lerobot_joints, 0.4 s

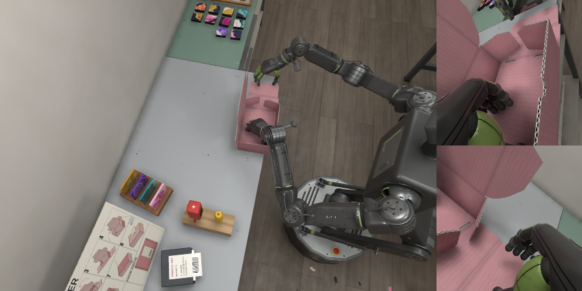R joints 58 33 -32 72 65 -74 -9, 629 -227 907, -1 17 -99, 88 48 7, 58, tips 15 10 124, 21 83 126, 4 84 125, -12 83 121, -27 83 111. L joints 55 17 -48 90 44 -78 14, 553 18 867, 1 0 -100, -80 61 -1, 59, tips 14 -9 124, 21 -82 125, 4 -84 125, -13 -85 122, -28 -87 109. Torso joints 360. Base. Camera 432 629 2025, 20 -38 -90, -89 -45 -1
{"right_j1.pos": 57.7, "right_j2.pos": 32.9, "right_j3.pos": -32.1, "right_j4.pos": 72.0, "right_j5.pos": 64.6, "right_j6.pos": -74.4, "right_j7.pos": -8.6, "right_grip.pos": 61, "right_thumb_x.pos": 14.9, "right_thumb_y.pos": 10.3, "right_thumb_z.pos": 124.2, "right_index_x.pos": 21.2, "right_index_y.pos": 82.7, "right_index_z.pos": 125.7, "right_middle_x.pos": 3.7, "right_middle_y.pos": 84.5, "right_middle_z.pos": 125.4, "right_ring_x.pos": -12.2, "right_ring_y.pos": 83.1, "right_ring_z.pos": 121.2, "right_little_x.pos": -26.9, "right_little_y.pos": 82.7, "right_little_z.pos": 111.0, "left_j1.pos": 54.6, "left_j2.pos": 17.3, "left_j3.pos": -48.5, "left_j4.pos": 90.4, "left_j5.pos": 43.6, "left_j6.pos": -78.3, "left_j7.pos": 13.6, "left_grip.pos": 61, "left_thumb_x.pos": 13.7, "left_thumb_y.pos": -8.8, "left_thumb_z.pos": 123.8, "left_index_x.pos": 21.3, "left_index_y.pos": -81.8, "left_index_z.pos": 125.0, "left_middle_x.pos": 4.0, "left_middle_y.pos": -83.8, "left_middle_z.pos": 124.7, "left_ring_x.pos": -12.6, "left_ring_y.pos": -84.9, "left_ring_z.pos": 121.8, "left_little_x.pos": -27.6, "left_little_y.pos": -87.2, "left_little_z.pos": 109.4, "t1.pos": 360.2, "forward.pos": 0.0, "left.pos": 0.0, "turn_left.pos": 0.0}

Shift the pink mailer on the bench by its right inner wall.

{"right_j1.pos": 73.7, "right_j2.pos": 15.9, "right_j3.pos": -43.2, "right_j4.pos": 42.8, "right_j5.pos": 49.5, "right_j6.pos": -76.1, "right_j7.pos": -1.9, "right_grip.pos": 47, "right_thumb_x.pos": 15.4, "right_thumb_y.pos": 18.8, "right_thumb_z.pos": 123.7, "right_index_x.pos": 21.2, "right_index_y.pos": 76.7, "right_index_z.pos": 125.7, "right_middle_x.pos": 3.7, "right_middle_y.pos": 77.9, "right_middle_z.pos": 125.4, "right_ring_x.pos": -12.2, "right_ring_y.pos": 78.1, "right_ring_z.pos": 121.2, "right_little_x.pos": -27.7, "right_little_y.pos": 80.3, "right_little_z.pos": 109.1, "left_j1.pos": 53.7, "left_j2.pos": 17.4, "left_j3.pos": -49.0, "left_j4.pos": 90.0, "left_j5.pos": 43.1, "left_j6.pos": -77.8, "left_j7.pos": 13.6, "left_grip.pos": 62, "left_thumb_x.pos": 15.5, "left_thumb_y.pos": -10.7, "left_thumb_z.pos": 124.2, "left_index_x.pos": 21.2, "left_index_y.pos": -83.8, "left_index_z.pos": 125.2, "left_middle_x.pos": 3.8, "left_middle_y.pos": -84.3, "left_middle_z.pos": 125.4, "left_ring_x.pos": -12.6, "left_ring_y.pos": -84.4, "left_ring_z.pos": 121.7, "left_little_x.pos": -27.4, "left_little_y.pos": -87.2, "left_little_z.pos": 109.7, "t1.pos": 359.9, "forward.pos": 0.0, "left.pos": 0.0, "turn_left.pos": 0.0}
